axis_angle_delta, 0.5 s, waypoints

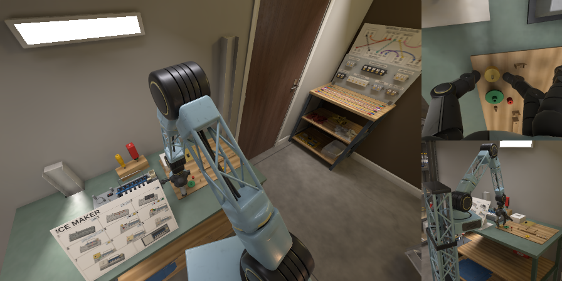R 563 233 40, 3 0 -100, 98 17 3, 48, tips 0 -37 176, 30 125 156, 0 35 178, -30 127 155. Base. Camera 20 184 928, 71 -17 -69, -24 -97 0

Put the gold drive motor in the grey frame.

position: 0.0 0.0 -0.7; rotation: -0.31 -0.26 0.92 0.8; thumb: 0.0 0.1 0.0; middle: 0.0 0.0 0.0; ring: 0.0 0.1 -0.1
base: 0.0 0.0 0.0
